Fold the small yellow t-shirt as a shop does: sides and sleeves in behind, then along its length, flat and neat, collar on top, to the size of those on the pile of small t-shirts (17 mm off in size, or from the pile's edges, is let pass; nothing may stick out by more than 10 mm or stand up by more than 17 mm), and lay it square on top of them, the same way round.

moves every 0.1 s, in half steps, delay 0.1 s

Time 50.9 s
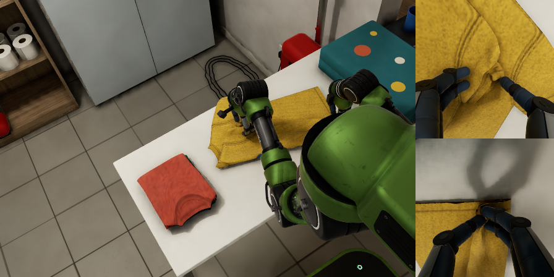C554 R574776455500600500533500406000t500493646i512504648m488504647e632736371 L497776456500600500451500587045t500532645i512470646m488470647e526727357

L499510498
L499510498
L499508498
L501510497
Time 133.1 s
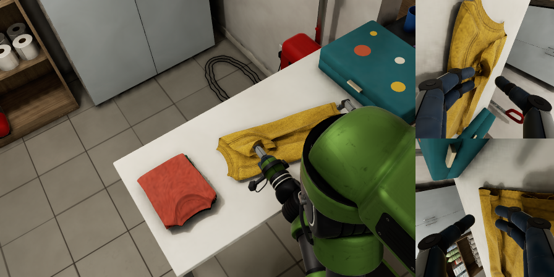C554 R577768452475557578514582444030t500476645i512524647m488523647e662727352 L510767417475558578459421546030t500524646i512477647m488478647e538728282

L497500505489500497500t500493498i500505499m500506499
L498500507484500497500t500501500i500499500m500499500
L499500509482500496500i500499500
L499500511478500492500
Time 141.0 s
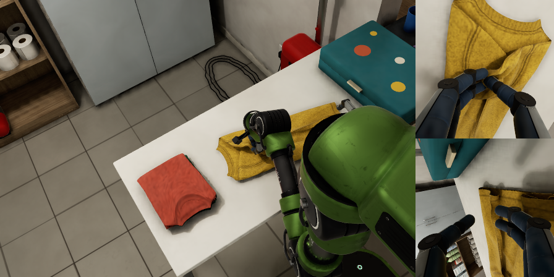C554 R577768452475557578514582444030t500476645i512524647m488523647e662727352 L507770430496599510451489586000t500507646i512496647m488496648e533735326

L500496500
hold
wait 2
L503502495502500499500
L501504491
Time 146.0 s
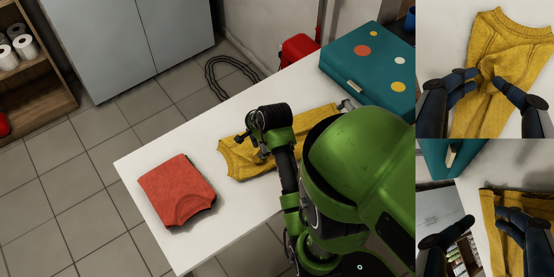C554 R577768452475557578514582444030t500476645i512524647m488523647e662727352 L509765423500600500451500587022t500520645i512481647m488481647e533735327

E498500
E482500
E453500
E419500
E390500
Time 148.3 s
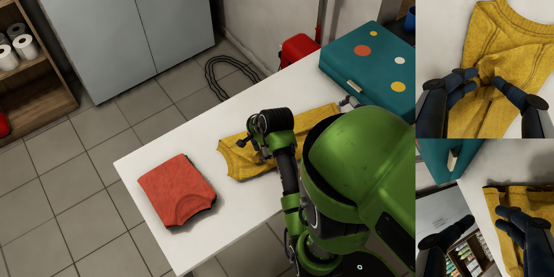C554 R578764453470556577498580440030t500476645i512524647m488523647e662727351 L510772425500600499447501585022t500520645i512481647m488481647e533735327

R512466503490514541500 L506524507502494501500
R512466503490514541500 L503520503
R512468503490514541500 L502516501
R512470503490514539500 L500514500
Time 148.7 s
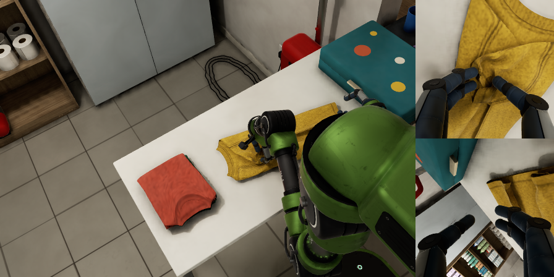C554 R579758453462553576474573436030t500476645i512524647m488523647e663726348 L511777426500600500445500583022t500520645i512481647m488481647e533735328

R512474503489512539500 L501512498
R510474502489512539500
R510476502490512539500 L499504497
R510476502490512539500
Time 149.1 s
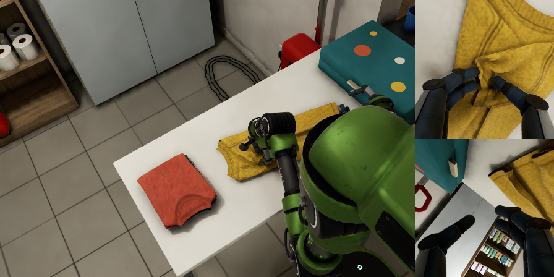C554 R581754454456549576453560435030t500476645i512524647m488523647e663725346 L511778426500600500445500583022t500520645i512481647m488481647e533735327

R510478502490512539500
R508478501491512537500 L501500498
R509480499491512537500 L501498498
R509482499489512537500 L501488498
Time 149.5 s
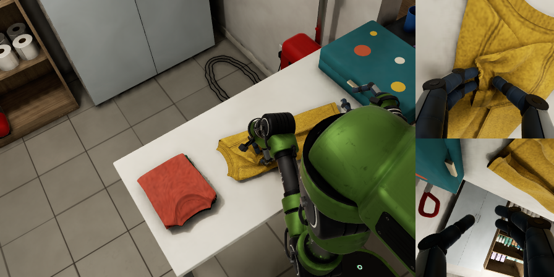C554 R583750455451542576437543436030t500476645i512524647m488523647e663725345 L511779426500600500445500583022t500520645i512481647m488481647e533735327

R509482499489512537500 L501476498
R509482499489512537500 L503466499
R507484499489512537500 L503464499
R507486499490512535500 L503464499
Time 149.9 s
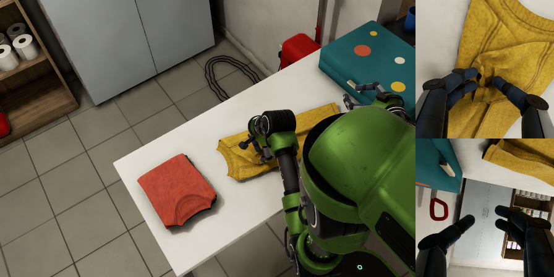C554 R584747455448535578425524438030t500476645i512524647m488523647e664724343 L511775426500600500445500583022t500520645i512481647m488481647e533735328

R506488500492512536500 L503464499
R506488500492512536500 L503464499
R507490499490512535500 L503466499
R505490498490512535500 L503470499
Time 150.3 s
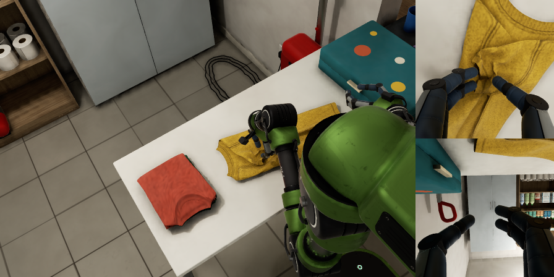C554 R585745455446528580418503443030t500476645i512524647m488523647e664724343 L512769426500600500445500583022t500520645i512481647m488481647e533735329

R505490498490512535500 L503472497
R505490498490512535500 L505478498
R505492498490512535500 L505482498
R505492498490512535500 L505486498
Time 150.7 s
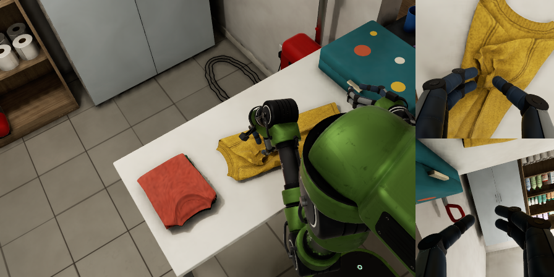C554 R586743455447522582415483450030t500476645i512524647m488523647e664724342 L512765426500600500445500583022t500520645i512481647m488481647e533735330

R505494498490512530500
R503496497494508521500 L503494497
hold
R501498498498502504500
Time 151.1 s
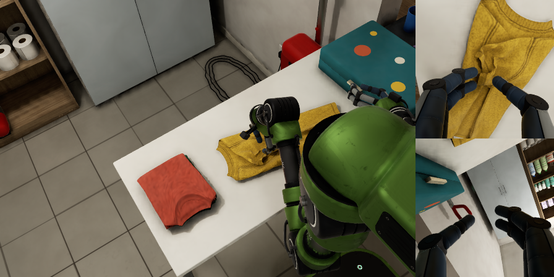C554 R587742455449517584417466456030t500476645i512524647m488523647e664723342 L513763426500600500445500583022t500520645i512481647m488481647e533735330

hold
hold
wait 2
R501498498497504512500 L501496498501498498500t500504500i500496500m500496500
R503496499494508521500 L503494499
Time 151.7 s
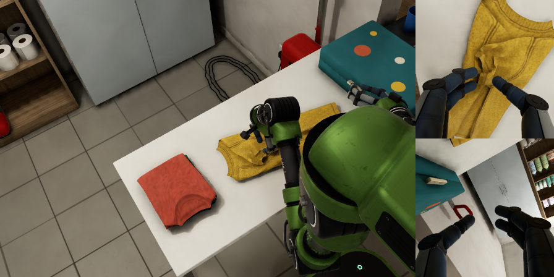C554 R587742455449517584417465457030t500476645i512524647m488523647e664724343 L513763426500600500445500583022t500520645i512481647m488481647e533735330

R503496497490512530500 L505492498503498499500
R503496497489512532500 L507492499
R503496497489512532500 L508494497502498501500
R503496497489514532500 L507494499503498499500
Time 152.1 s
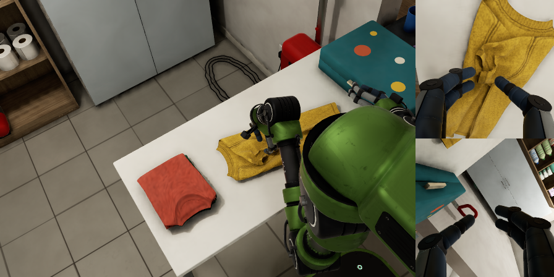C554 R587742455452514587421451464030t500476645i512524647m488523647e664724343 L513762426501600501444500583030t500524645i512477647m488477647e533735330

R503498497489514532500 L508492497503498499500
R504500495490514530500 L508492497503498499500
R504500495490514530500 L510492497
R502498496490514530500 L510494497503498499500
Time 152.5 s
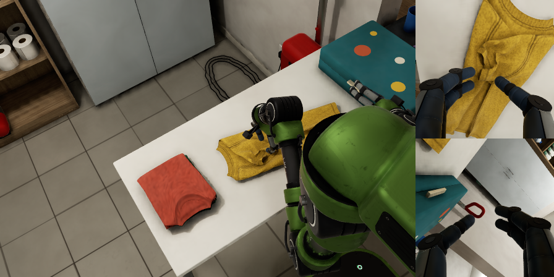C554 R588741455457510589429435473030t500476645i512524647m488523647e664724343 L515761426501600502443499582030t500524645i512477647m488477647e533735330

R502498496487514531500 L510494497
R502500496488514530500 L510494497501498498500
R502500496488514530500 L512494498501498498500
R502500496488514530500 L512494498503496499500
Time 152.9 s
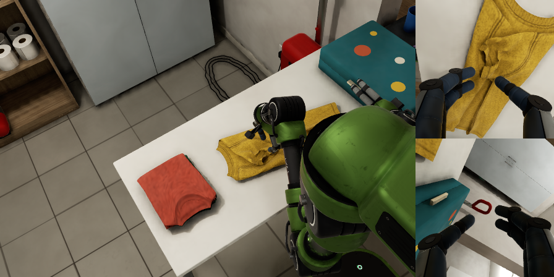C554 R588741455463509592441421484030t500476645i512524647m488523647e664724344 L516760426501600503442498581030t500524645i512477647m488477647e534735329

R502500496488516530500 L512494498
R502502496488516530500 L512494496
R502502496486516529500 L512492496
R502502496486516529500 L514494497503498499500
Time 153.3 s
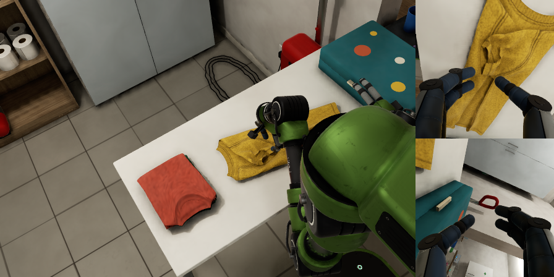C554 R589742454470510595455411495030t500476645i512524647m488523647e664725345 L518759426502600504440498580030t500524645i512477647m488477647e534735329

R502502496487516527500 L513494499
R502502496487516527500 L514494497503498499500
R502502496487516527500 L514494497
R502502496487518527500 L514494497503498499500
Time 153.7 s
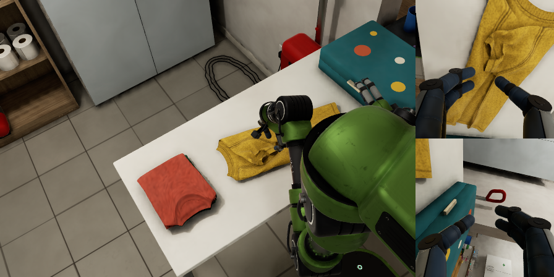C554 R589742454477513596470405506030t500476645i512524647m488523647e662725346 L521759426502600505440497580030t500524645i512477647m488477647e534735329

R500502496487518527500 L516494498
R500502496487518527500 L516494498503498499500
R500502496485518526500 L516496498
R502502496485518526500 L517496496501498498500
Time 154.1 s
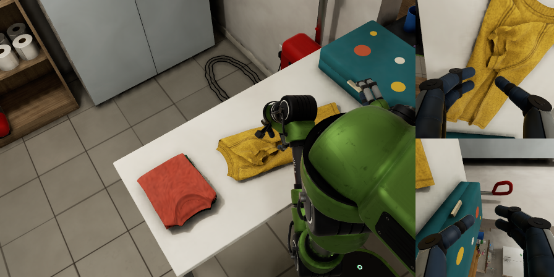C554 R589743454485517597487402515030t500476645i512524647m488523647e661726347 L523758426503600506439496579030t500524645i512477647m488477647e534735328

R502502496485520526500 L517496496501496498500
R502504496485520526500 L519494497
R499504497485520526500 L519494497502498501500
R499502497485520526500 L519496497502498501500
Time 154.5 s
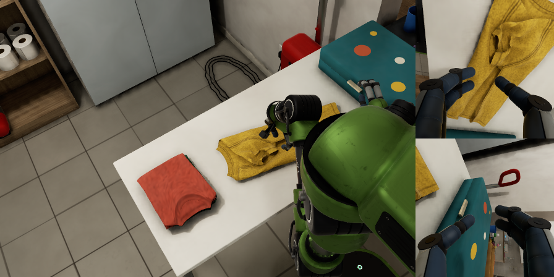C554 R590744454493524597505403525030t500476645i512524647m488523647e659727349 L526757425503600507438497578030t500524645i512477647m488477647e535735328

R502502496486520524500 L519496497503498499500
R502502496486520524500 L520496498
R500504496484520524500 L520496498503498499500
R499504497484520524500 L520496498
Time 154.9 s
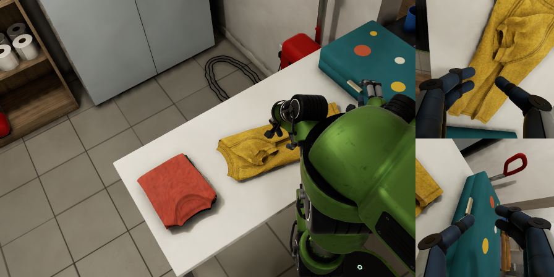C554 R590745453500532595523408531030t500476645i512524647m488523647e656729350 L529756425503600508437496577030t500524645i512477647m488477647e535735328

R499502497484522524500 L521496496503498499500
R501502498484522524500 L521496496
R502502496484522524500 L521496496501498498500
R501502498484522524500 L523496496
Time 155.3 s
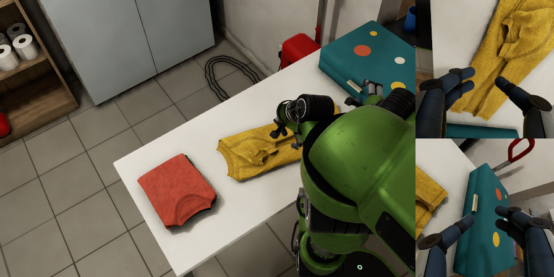C554 R590746453507542591540416536030t500476645i512524647m488523647e653730351 L533756425504599510436495577030t500524645i512477647m488477647e535735327

R501502498485522522500 L522496498503498499500
R501502498483522521500 L522496498
R499502497483520521500 L523496496503498499500
R499502497483522521500 L526496495
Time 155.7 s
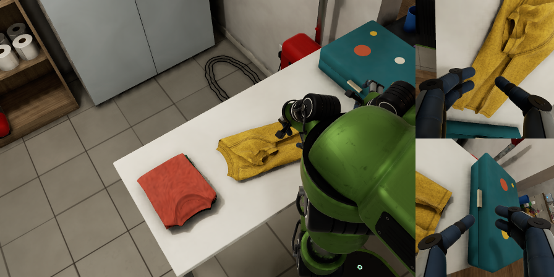C554 R590747453512551585555426537030t500476645i512524647m488523647e650731353 L537756425504599510435495576030t500524645i512477647m488477647e536735327

R502504496483522521500 L526496495503498499500
R501502498483522521500 L525498497
R501502498484522519500 L525498497503498499500
R501502498482522518500 L525498497
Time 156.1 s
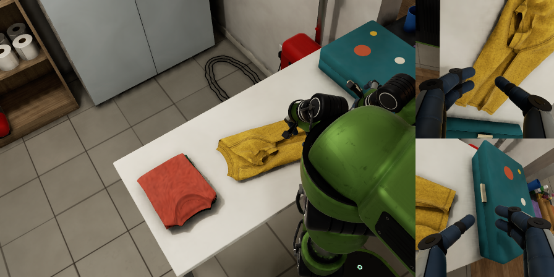C554 R590748453515562577569437536030t500476645i512524647m488523647e646732354 L541755425505599512434494575030t500524645i512477647m488477647e536735327

R501502498482522518500 L528496496501498498500
R501502498482522518500 L528496496501496498500
R501502498482522518500 L528496496
R501502498482522518500 L528498496502498501500
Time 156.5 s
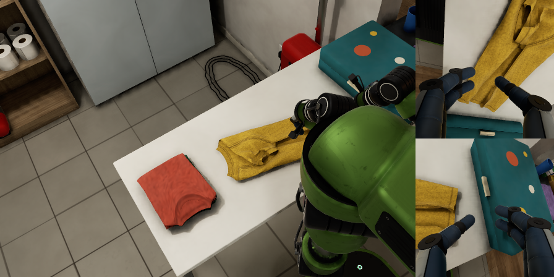C554 R590749452518571568580449532030t500476645i512524647m488523647e642733357 L545755425505599513433494574030t500524645i512477647m488477647e537735327

R501502498482522518500 L528498496502498501500
R501500498482520518500 L529498497503498499500
R501500498481520516500 L529496497
R501500498481520516500 L529496497503498499500
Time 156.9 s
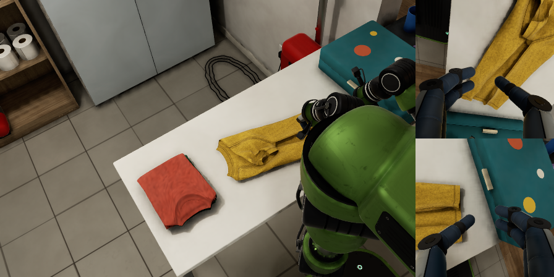C554 R590749452517580557589462526030t500476645i512524647m488523647e639734359 L550755424505599514432493573030t500524645i512477647m488477647e538735328

R500500500481520516500 L529496497
R502500501481522516500 L530498495503498499500
R503500499479520515500 L532498496
R501500498479520515500 L531498498503498499500
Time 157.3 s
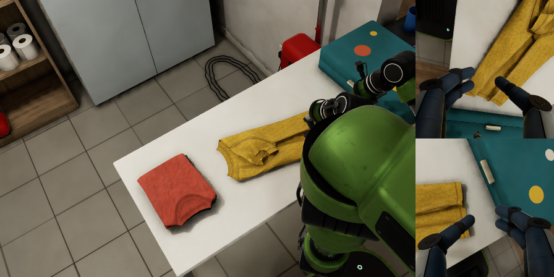C554 R590750452515588545595474519030t500476645i512524647m488523647e636735363 L555754424505599515431493572030t500524645i512477647m488477647e538735328

R501502498479520515500 L531498498
R500500500479520513500 L532498496501498498500
R502500501478520512500 L532498496501498498500
R502500501478518512500 L532498496
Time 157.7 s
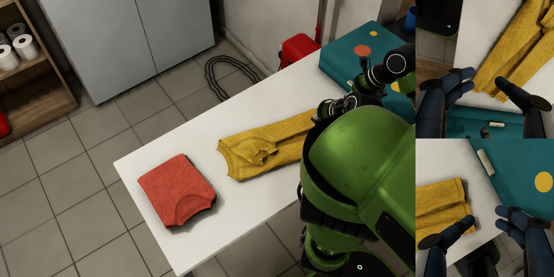C554 R591750452512594532598484510030t500476645i512524647m488523647e633735367 L561754424506599516430492571030t500524645i512477647m488477647e540735329

R502500501478518512500 L532498496503498499500
R500500500478518512500 L534498497
R500500500476518512500 L534498497503498499500
R500500500476516512500 L534498497
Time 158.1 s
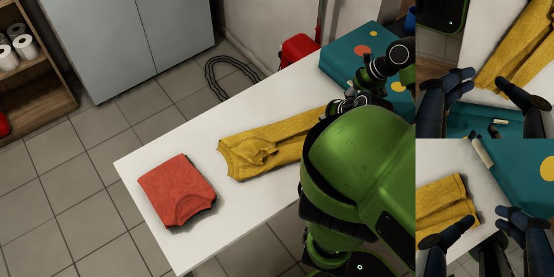C554 R591751452507598518600492500030t500476645i512524647m488523647e631736371 L566754423506598517429492570030t500524645i512477647m488477647e541735330

R502498501476516512500 L534500497503498499500
R502498501474516511500 L534500497
R502498501477514510500 L535500495
R500498500480512507500 L535498495501498498500
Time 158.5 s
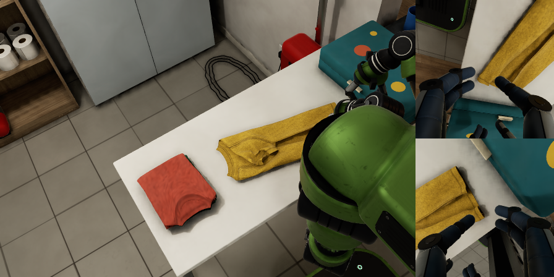C554 R591751452501600503600499491030t500476645i512524647m488523647e629736376 L572754423506598518429492570030t500524645i512477647m488477647e542734331

R501498498485508505500 L536498495501498498500
R501498498488506504500 L534498497503498499500
L525498497
hold
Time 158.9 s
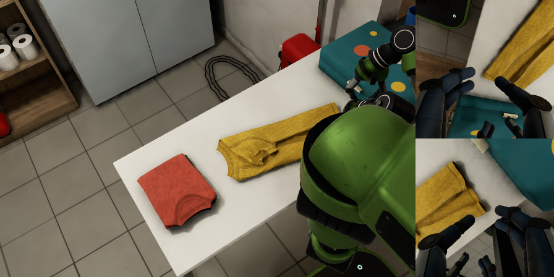C554 R591751452497600492599501485030t500476645i512524647m488523647e628735380 L578754423507598519428492569030t500524645i512477647m488477647e544734333

R499500497
hold
hold
R499498497
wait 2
R497498497 L500498496
hold
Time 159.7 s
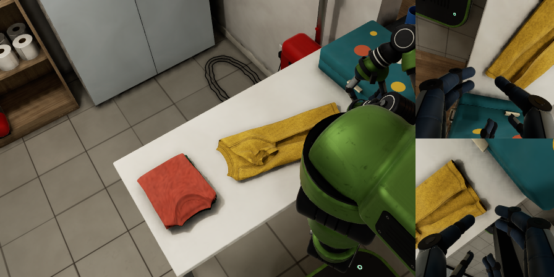C554 R591751452497599490599502485030t500476645i512524647m488523647e628735380 L580754423507598520428491569030t500524645i512477647m488477647e545734333

hold
hold
hold
B499495507
B498486518
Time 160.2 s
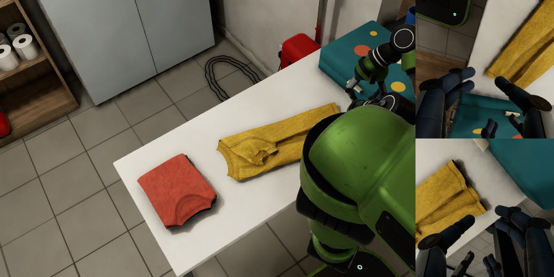C554 R590751452497599490599502485030t500476645i512524647m488523647e628735380 L580754423507598520428491569030t500524645i512477647m488477647e545734333

R503498497 B497477531
B495468542
B494460553
B494453562
